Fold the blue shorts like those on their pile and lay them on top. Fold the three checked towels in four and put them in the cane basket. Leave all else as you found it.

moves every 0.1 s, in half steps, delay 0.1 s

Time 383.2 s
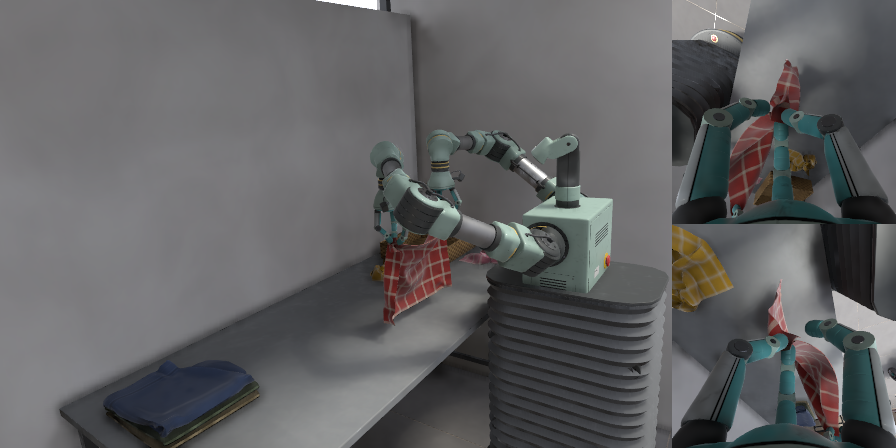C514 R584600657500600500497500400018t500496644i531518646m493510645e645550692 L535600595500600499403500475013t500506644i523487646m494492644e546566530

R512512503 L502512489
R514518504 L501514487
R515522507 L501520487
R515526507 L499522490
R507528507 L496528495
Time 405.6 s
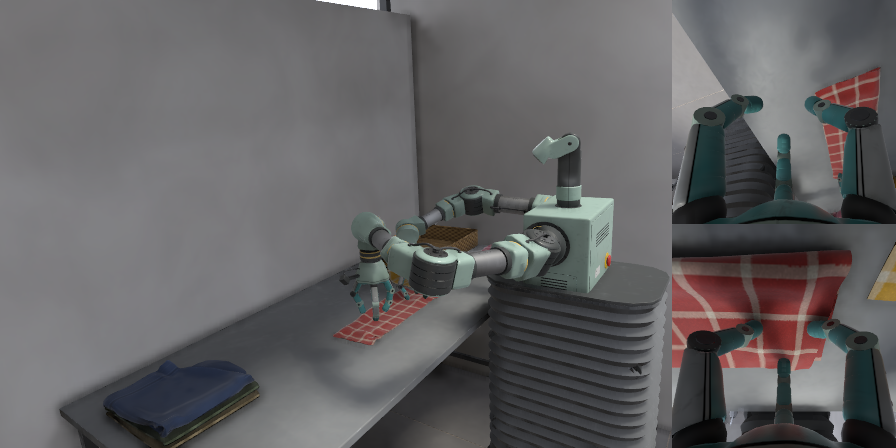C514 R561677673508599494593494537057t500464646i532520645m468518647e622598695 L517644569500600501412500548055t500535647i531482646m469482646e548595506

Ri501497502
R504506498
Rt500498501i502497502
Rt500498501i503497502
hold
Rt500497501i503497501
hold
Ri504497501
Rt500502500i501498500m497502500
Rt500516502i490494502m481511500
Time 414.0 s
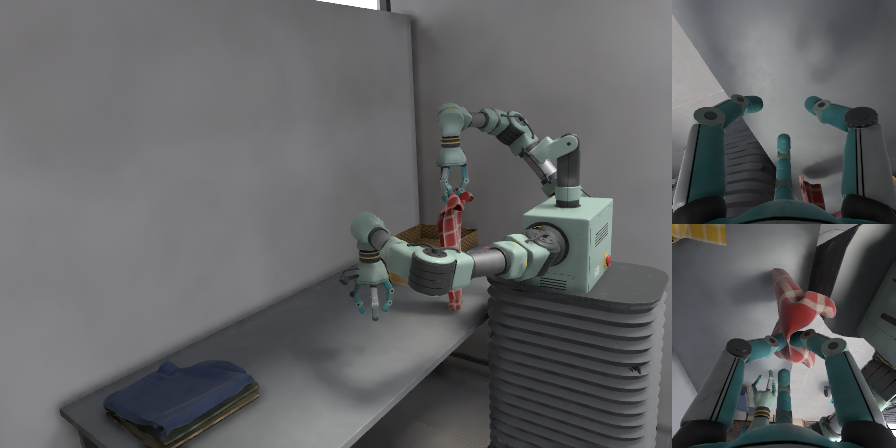C514 R590579640500600500542500409035t500495644i510508646m450529647e650534675 L517644569500600501412500548055t500535647i531482646m469482646e548595506

R507494500499512502500
R506496499500510500500
hold
hold
hold
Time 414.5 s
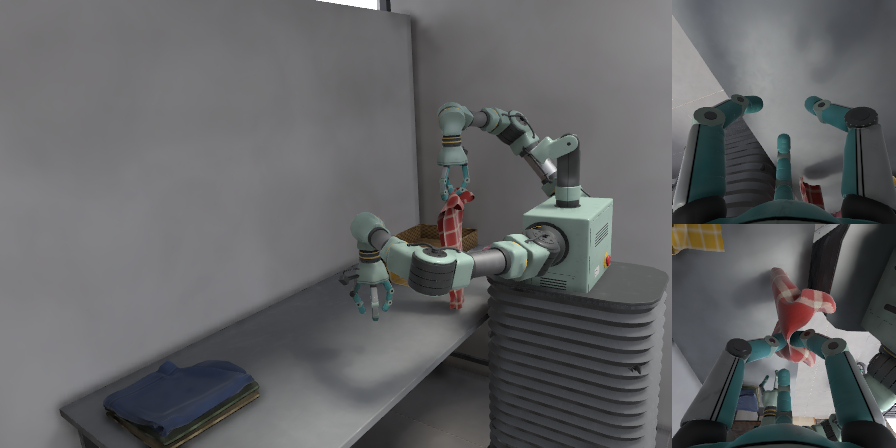C514 R590579640500600500536500407035t500495644i510508646m450529647e651533675 L517644569500600501412500548055t500535647i531482646m469482646e548595506

R504496500
hold
hold
hold
hold
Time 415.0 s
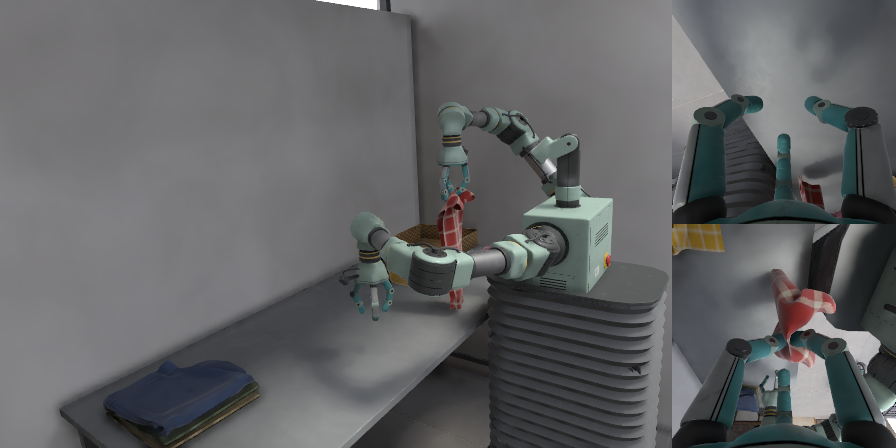C514 R590579640500600500537500407035t500495644i510508646m450529647e651533675 L517644569500600501412500548055t500535647i531482646m469482646e548595506

hold
hold
hold
hold
hold
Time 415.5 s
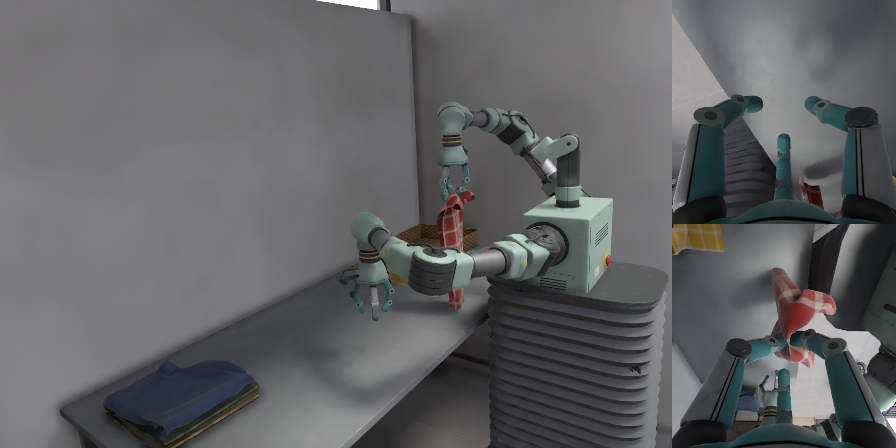C514 R590579640500600500537500407035t500495644i510508646m450529647e651533675 L517644569500600501412500548055t500535647i531482646m469482646e548595506

hold
hold
hold
hold
hold
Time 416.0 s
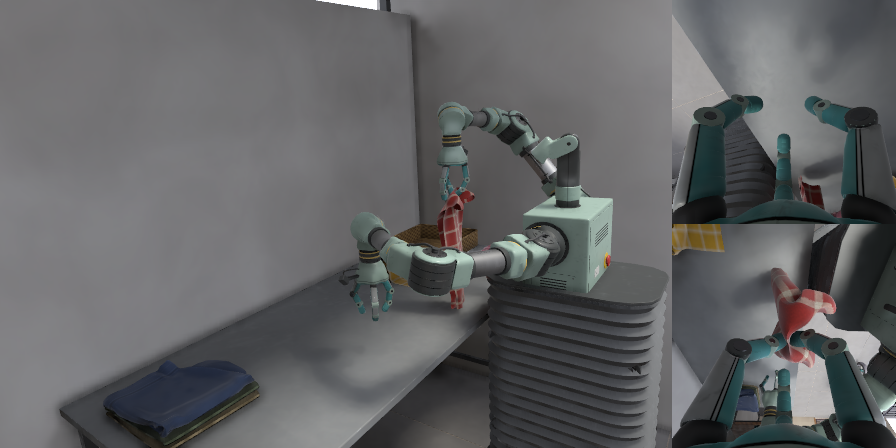C514 R590579640500600500537500407035t500495644i510508646m450529647e651533675 L517644569500600501412500548055t500535647i531482646m469482646e548595506

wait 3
R506498499500502500500
hold
R507498497500506500500
R507498497500506500500
R507498497500508500500
R509498496500508500500
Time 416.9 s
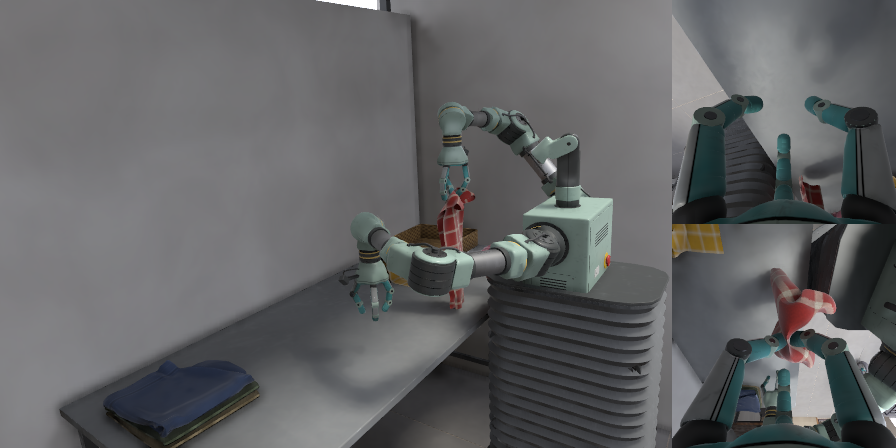C514 R591579640500600500534500406035t500495644i510508646m450529647e651533675 L517644569500600501412500548055t500535647i531482646m469482646e548595506

R509498496500510500500
R509498496500512500500
R509500496500514500500
R509500496499514502500
R509500496499516502500
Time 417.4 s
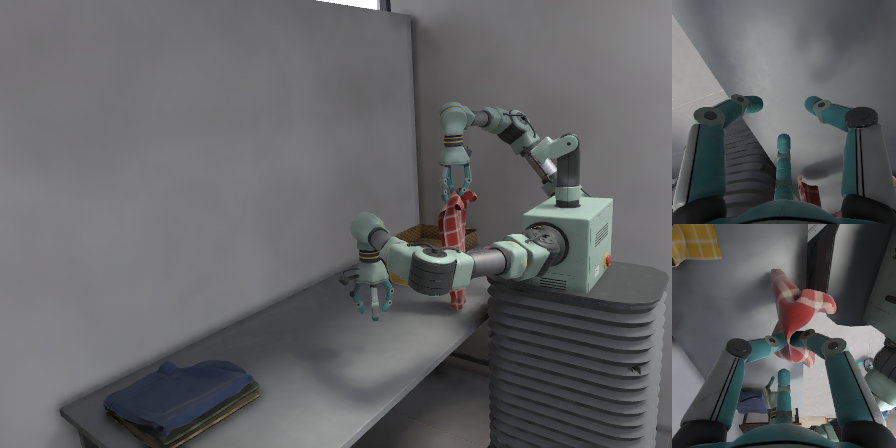C514 R592579639500600500527500404035t500495644i510508646m450529647e652533675 L517644569500600501412500548055t500535647i531482646m469482646e548595506

R508500495500516500500
R507502497500518500500
R507504497500518500500
R507504497500520500500
R507504497498522499500
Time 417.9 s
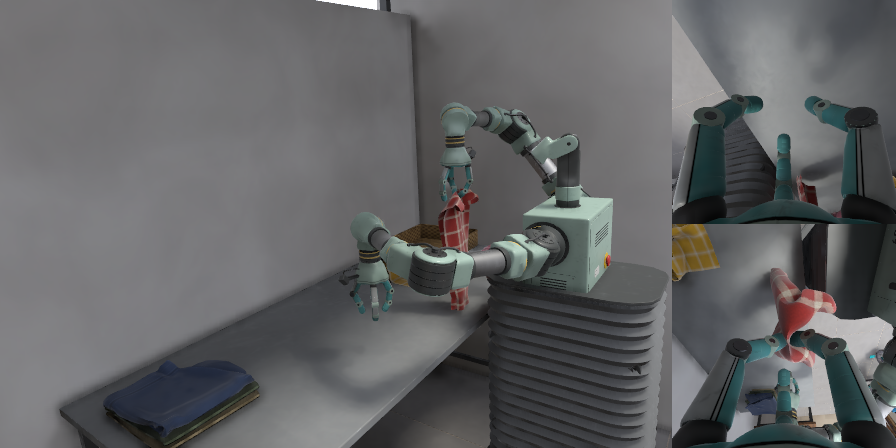C514 R593580638500600500515500401035t500495644i510508646m450529647e652533675 L517644569500600501412500548055t500535647i531482646m469482646e548595506

R507504497498522499500
R506506499500522500500
R506508499500520500500
R504508500500522500500
R504508500500522500500
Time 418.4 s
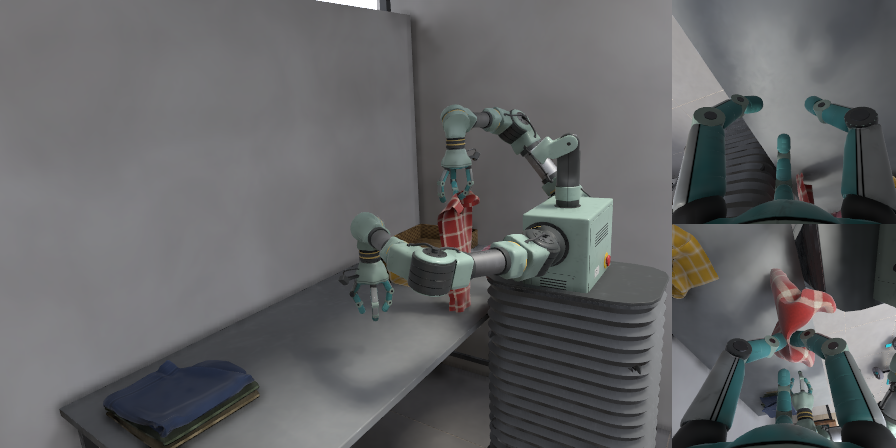C514 R593581638500600500500500400035t500495644i510508646m450529647e652533675 L517644569500600501412500548055t500535647i531482646m469482646e548595506

R502510501500520500500
R496516507500514500500
R486524515
R473530524
R466532531500498500500
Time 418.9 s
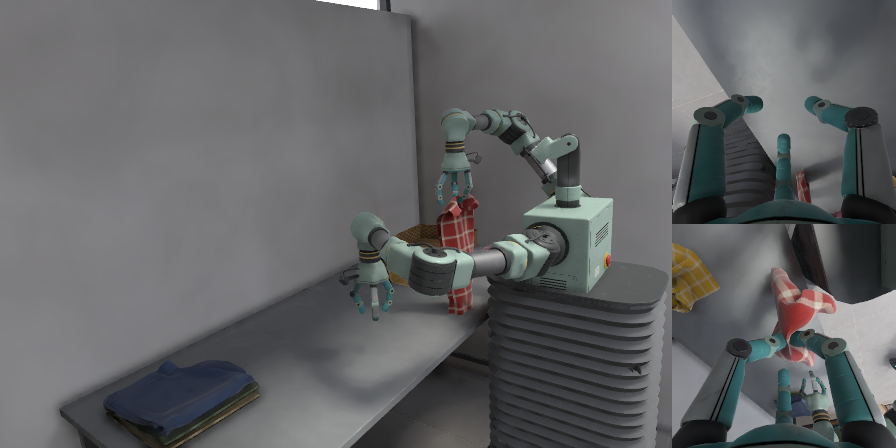C514 R592585639500600500489500401035t500495644i510508646m450529647e651534677 L517644569500600501412500548055t500535647i531482646m469482646e548595506

R460530534500494500500
R460524534499492502500
R459520536499490502500
R461518537501490503500
R462520535502488501500
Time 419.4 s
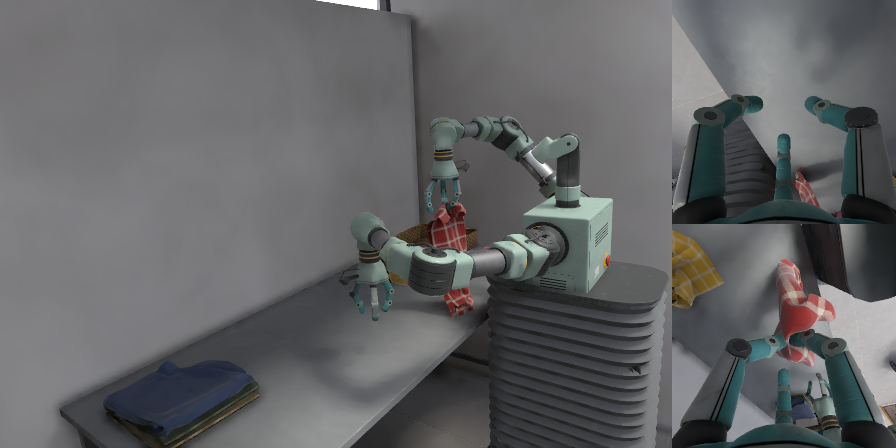C514 R583590646500600499493499400035t500495644i510508646m450529647e645539679 L517644569500600501412500548055t500535647i531482646m469482646e548595506

R463522533502488501500
R464524532502486501500
R465528530502486504500
R468530529502486504500
R468534529504486505500
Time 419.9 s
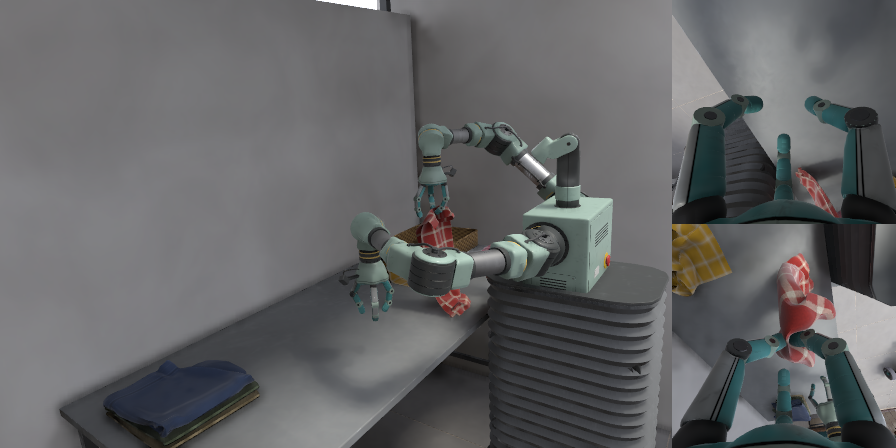C514 R575596652499600500503500400035t500495644i510508646m450529647e640543680 L517644569500600501412500548055t500535647i531482646m469482646e549595506

R469536528502486504500
R470538526502486504500
R471540527502486504500
R471540527504488505500
R471540527504488505500
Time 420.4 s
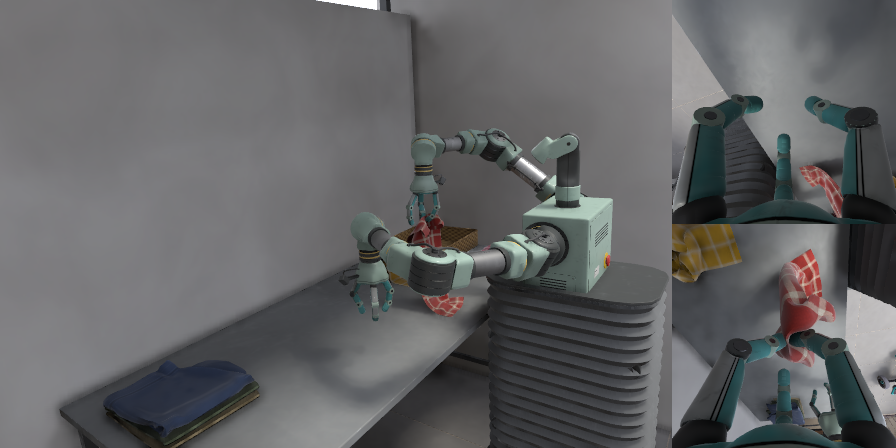C514 R568604658497600502512502401035t500495644i510509646m450529647e636549682 L517644569500600501412500548055t500535647i531482646m469482646e549595506

R470540526504488505500
R472540525504488505500
R472540525504490505500
R472540525505490503500
R471540527506490506500
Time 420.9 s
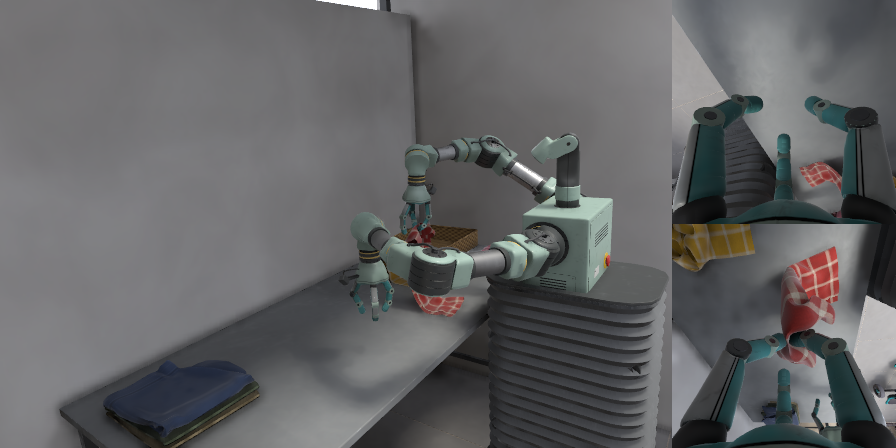C514 R561612663494600504520505402035t500495644i510509646m450529647e632555683 L517644569500600501412500548055t500535647i531482646m469482646e549595506

R472542525506490506500
R473542524506490506500
R473542524504490505500
R473540524504490505500
R473542524504492505500
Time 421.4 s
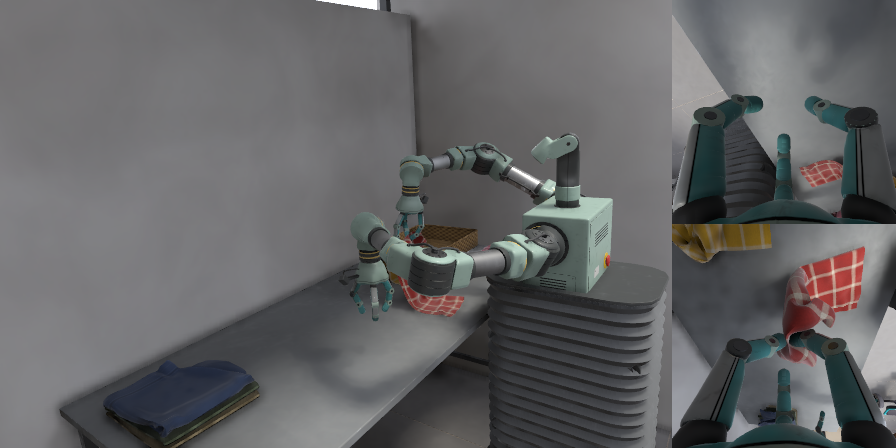C514 R555621668491599507527509404035t500495644i510509646m450529647e628561685 L517644569500600501412500548055t500535647i531482646m469482646e549595506

R473542524504492505500
R475542522505494503500
R476540523504494505500
R477538521504496505500
R480536521504496505500
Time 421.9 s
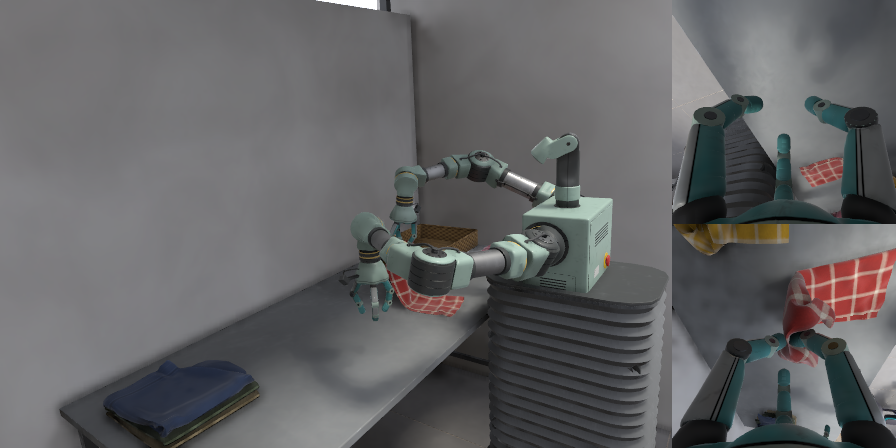C514 R549630673488599509531513406035t500495644i510509646m450529647e625567685 L517644569500600501412500548055t500535647i531482646m469482646e549595506

R481534519505496503500
R483532515
R484530514503496502500
R487526513502496504500
R490524513
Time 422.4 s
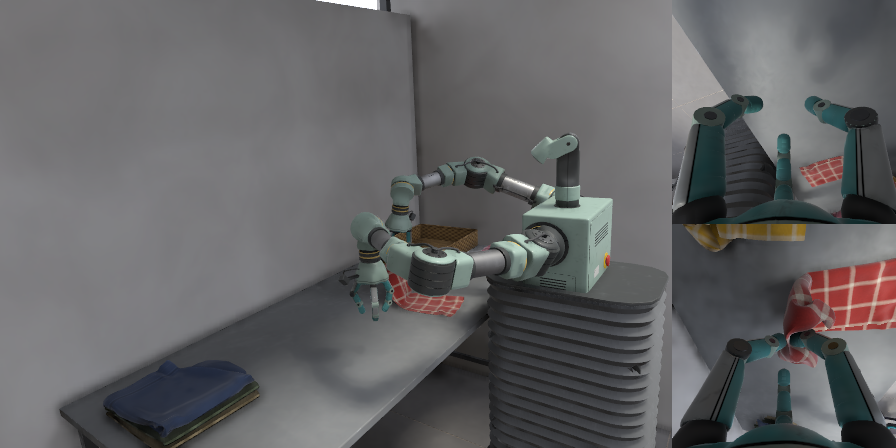C514 R544637676486598511533516407035t500495644i510509646m450529647e622572685 L517644569500600501412500548055t500535647i531482646m469482646e549595506

R491520511502498504500
R492518509
R493514507502498501500
R496512507502498501500
R499510506
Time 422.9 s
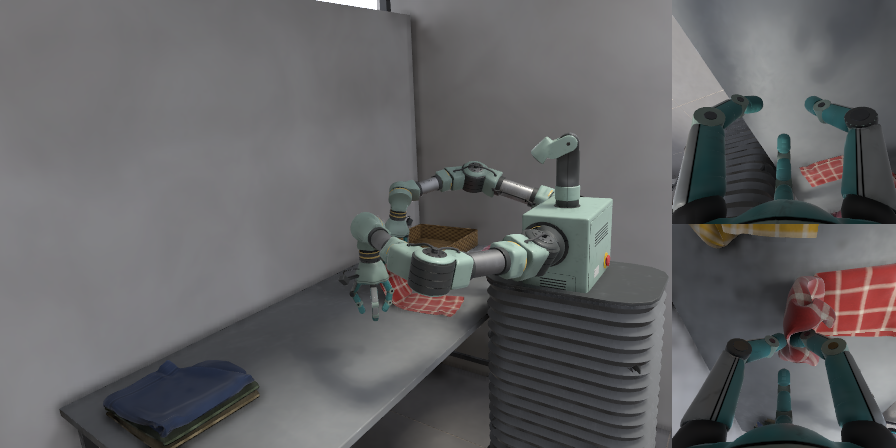C514 R542641678484598512535517408035t500495644i510509646m450529647e620575685 L517644569500600501412500548055t500535647i531482646m469482646e549595506

R500506504
hold
hold
hold
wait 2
R507496497
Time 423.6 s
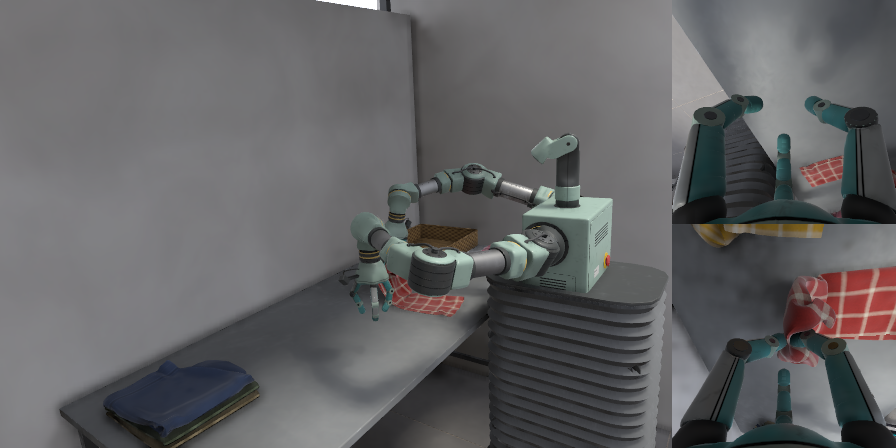C514 R541643679484598513535518408035t500495644i510509646m450529647e620576685 L517644569500600501412500548055t500535647i531482646m469482646e549595506

R510498492
R514498485498498499500
R517498480
R522498476498496496500
R525500471498496496500
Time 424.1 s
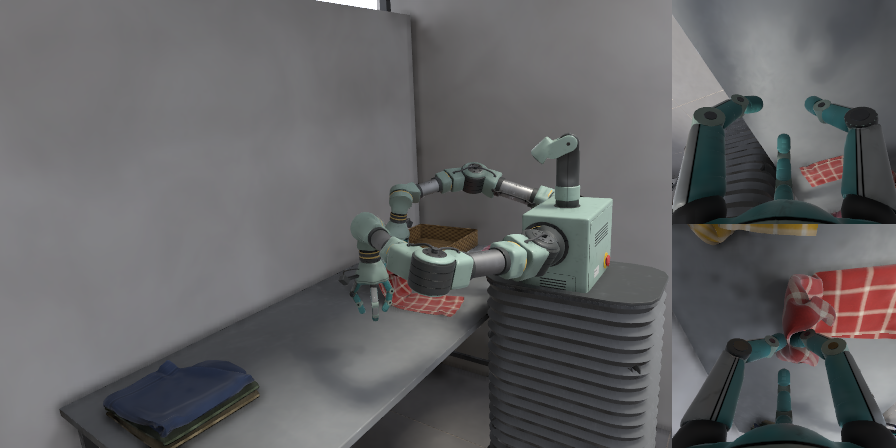C514 R543643676484598512536517408035t500495644i510509646m450529647e621575686 L517644569500600501412500548055t500535647i531482646m469482646e549595506

R530502467497496493500
R533504466496496495500
R536504466496496495500
R537506467496494495500
R538508469497494493500
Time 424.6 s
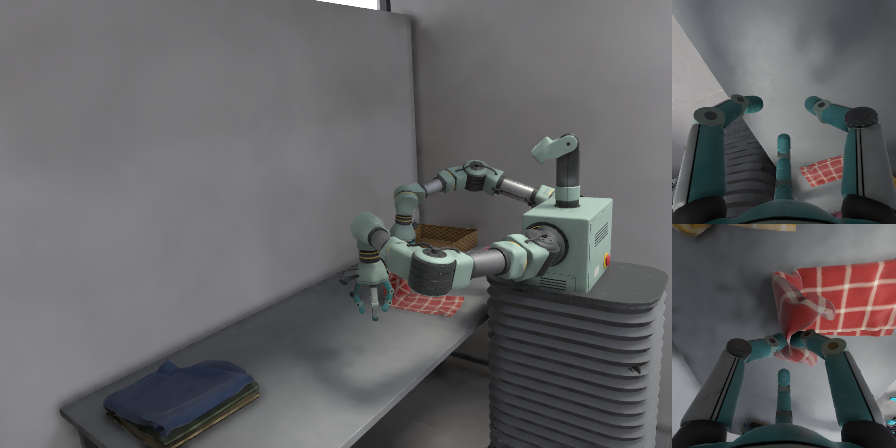C514 R549644669488599509540514409035t500495644i510509646m450529647e623573687 L517644569500600501412500548055t500535647i531482646m469482646e549595506

R539512472497494493500
R538516474495496492500
R539520475494496494500
R539524475494496494500
R540526478496496495500
